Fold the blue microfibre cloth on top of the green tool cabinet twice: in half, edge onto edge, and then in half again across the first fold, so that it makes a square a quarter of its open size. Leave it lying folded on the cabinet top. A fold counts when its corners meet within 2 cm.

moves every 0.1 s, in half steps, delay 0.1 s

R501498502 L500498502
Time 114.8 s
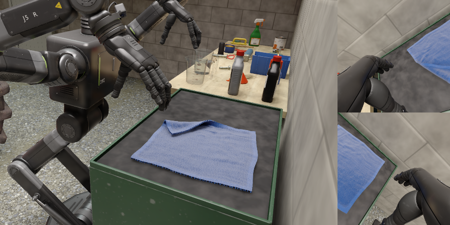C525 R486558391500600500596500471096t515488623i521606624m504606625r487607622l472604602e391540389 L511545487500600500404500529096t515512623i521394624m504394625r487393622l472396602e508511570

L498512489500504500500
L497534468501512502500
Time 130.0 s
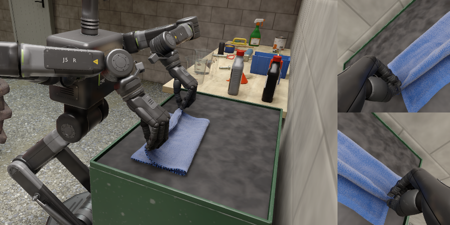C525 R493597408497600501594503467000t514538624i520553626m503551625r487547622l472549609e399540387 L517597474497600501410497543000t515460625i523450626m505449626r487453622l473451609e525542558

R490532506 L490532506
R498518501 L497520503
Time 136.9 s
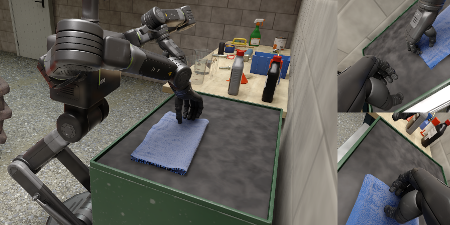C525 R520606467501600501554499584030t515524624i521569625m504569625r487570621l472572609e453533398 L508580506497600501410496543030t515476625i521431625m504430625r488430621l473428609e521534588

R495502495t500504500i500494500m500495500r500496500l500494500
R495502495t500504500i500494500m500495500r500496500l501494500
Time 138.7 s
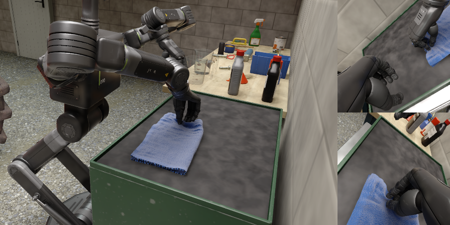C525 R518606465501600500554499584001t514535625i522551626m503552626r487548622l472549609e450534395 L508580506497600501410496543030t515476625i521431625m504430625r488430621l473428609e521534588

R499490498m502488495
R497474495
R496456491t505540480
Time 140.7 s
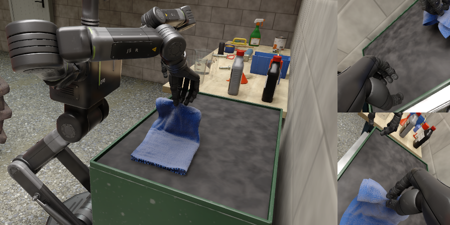C525 R512581448501600500554499584000t515536626i522551626m508551627r487547622l472549609e433534390 L508580506497600501410496543030t515476625i521431625m504430625r488430621l473428609e521534588

hold
hold
R490506481
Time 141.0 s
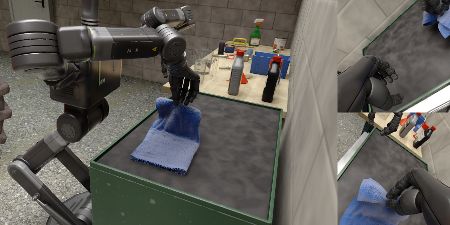C525 R512581448501600500554499584000t515536626i522551626m508551627r487547622l472549609e433534390 L508580506497600501410496543030t515476625i521431625m504430625r488430621l473428609e521534588

R483516459
R475526441
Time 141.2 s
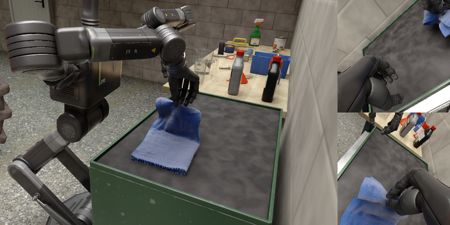C525 R511582446501600500554499584000t515536626i522551626m508551627r487547622l472549609e432534389 L508580506497600501410496543030t515476625i521431625m504430625r488430621l473428609e521534588

R473530434
R473534434
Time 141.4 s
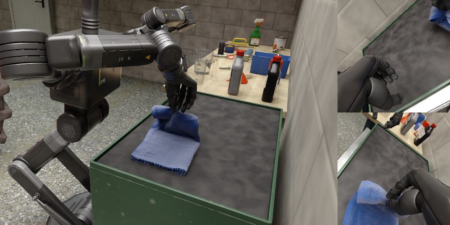C525 R508586438501600501554499584000t515536626i522551626m508551627r487547622l472549609e426540386 L508580506497600501410496543030t515476625i521431625m504430625r488430621l473428609e521534588

R476536437
R478534445
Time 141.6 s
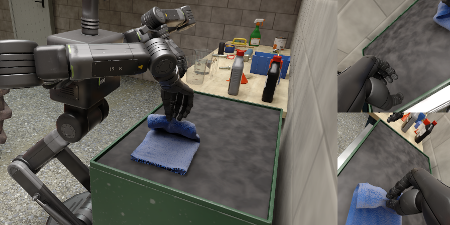C525 R506590431501600501554499584000t515536626i522551626m508551627r487547622l472549609e422544384 L508580506497600501410496543030t515476625i521431625m504430625r488430621l473428609e521534588

R482530455
R486524466
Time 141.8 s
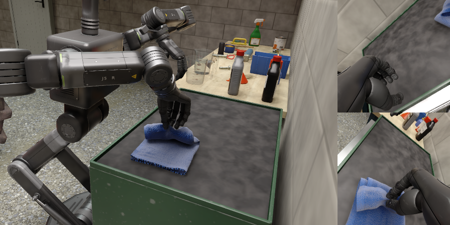C525 R504593426501600501554499584000t515536626i522551626m508551627r487547622l472549609e419547383 L508580506497600501410496543030t515476625i521431625m504430625r488430621l473428609e521534588

R490520475
R493512486
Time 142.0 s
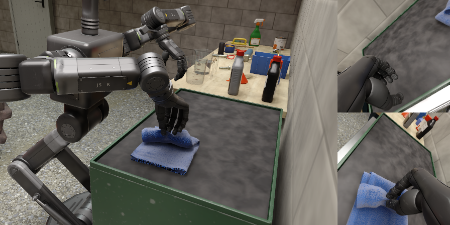C525 R503595424501600501554499584000t515536626i522551626m508551627r487547622l472549609e418548383 L508580506497600501410496543030t515476625i521431625m504430625r488430621l473428609e521534588

hold
hold
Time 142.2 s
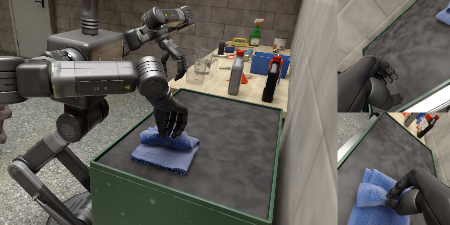C525 R502596422501600501554499584000t515536626i522551626m508551627r487547622l472549609e417549383 L508580506497600501410496543030t515476625i521431625m504430625r488430621l473428609e521534588

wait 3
R500496502
hold
hold
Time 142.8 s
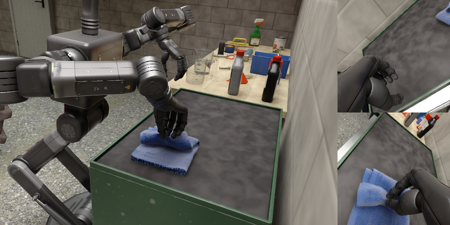C525 R502596422501600501554499584000t515536626i522551626m508551627r487547622l472549609e417549383 L508580506497600501410496543030t515476625i521431625m504430625r488430621l473428609e521534588

R499496504
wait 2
R496498491
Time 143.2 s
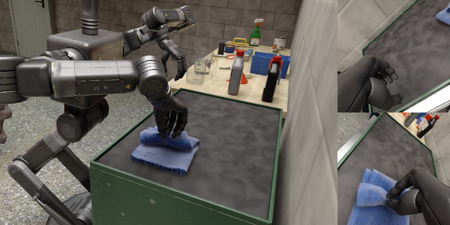C525 R502596422501600500554499584000t515536626i522551626m508551627r487547622l472549609e417549383 L508580506497600501410496543030t515476625i521431625m504430625r488430621l473428609e521534588

R493500478
R490504473
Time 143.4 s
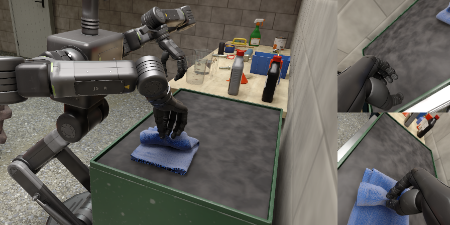C525 R502596420501600500554499584000t515536626i522551626m508551627r487547622l472549609e416550382 L508580506497600501410496543030t515476625i521431625m504430625r488430621l473428609e521534588

R491512477
R495518488
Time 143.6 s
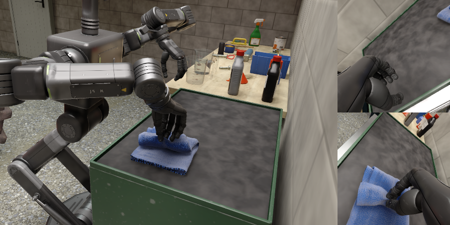C525 R501597417501600501554499584000t515536626i522551626m508551627r487547622l472549609e415551382 L508580506497600501410496543030t515476625i521431625m504430625r488430621l473428609e521534588

R499520498
R500512502
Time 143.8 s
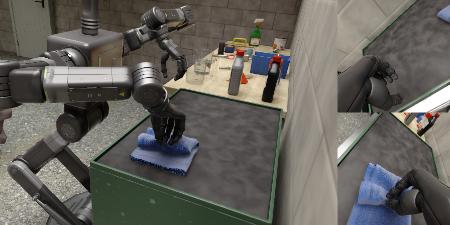C525 R501599417501600501554499584000t515536626i522551626m508551627r487547622l472549609e414551382 L508580506497600501410496543030t515476625i521431625m504430625r488430621l473428609e521534588

hold
hold
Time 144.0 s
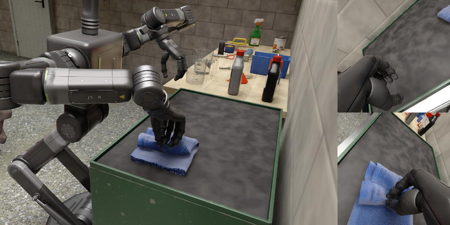C525 R501600417501600501554499584000t515536626i522551626m508551627r487547622l472549609e414552382 L508580506497600501410496543030t515476625i521431625m504430625r488430621l473428609e521534588

hold
Rt503535484i497483492m496491494r500504501l499504502
Rt500507497i499508501m496509500r498521504l496520504
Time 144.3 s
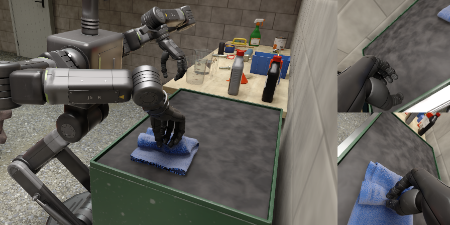C525 R501600417501600500554499584000t515536626i522551626m508551627r487547622l472549609e414552382 L508580506497600501410496543030t515476625i521431625m504430625r488430621l473428609e521534588

Rt500472501i501536502m499536501r499537503l497536501
Rt501460499i499540500m500537500r499539499l502540495
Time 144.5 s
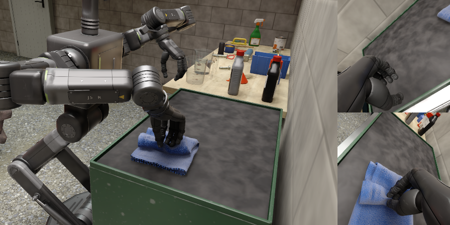C525 R501600417501600500554499584016t515533625i522563628m504565628r486568625l468570613e414552382 L508580506497600501410496543030t515476625i521431625m504430625r488430621l473428609e521534588

Rt501461498i498534497m500527498r502524497l504526494
Rt500482498i498525494m499518497r502511498l503512496
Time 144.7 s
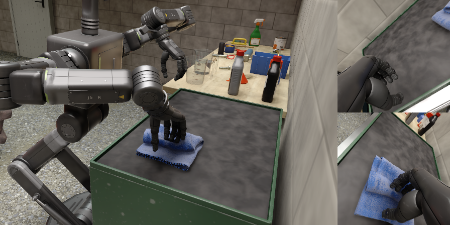C525 R501600417501600500554499584072t515502625i521590627m505588627r486590623l471593608e414552382 L508580506497600501410496543030t515476625i521431625m504430625r488430621l473428609e521534588

Ri499517495m499509499r501507498l501505498
Ri500506498
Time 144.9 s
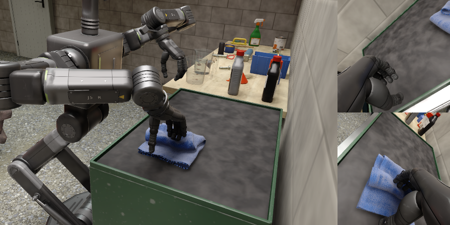C525 R501600417501600500554499584086t515497625i520601624m504595625r487593623l472596607e414552382 L508580506497600501410496543030t515476625i521431625m504430625r488430621l473428609e521534588

Ri501495502r500503499
Ri501492503
